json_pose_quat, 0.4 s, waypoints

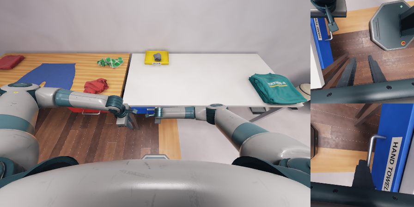R 534 -7 693, 32 8 -94, 95 -2 32, 0. L 389 168 894, 1 -10 -99, -100 -1 0, 36. Base. Head 0 57. Camera 123 1 1572, 54 0 -84, 0 -100 0
{"right": {"position": [0.534, -0.007, 0.693], "rotation": [0.087, 0.698, 0.696, 0.146], "gripper": 0.000}, "left": {"position": [0.389, 0.168, 0.894], "rotation": [0.035, 0.708, -0.704, 0.039], "gripper": 0.036}, "base": [0.000, 0.000, 0.000], "head": [0.001, 1.000]}

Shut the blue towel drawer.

{"right": {"position": [0.550, -0.006, 0.694], "rotation": [0.092, 0.699, 0.693, 0.152]}, "left": {"position": [0.389, 0.169, 0.893]}, "head": [-0.001, 0.999]}
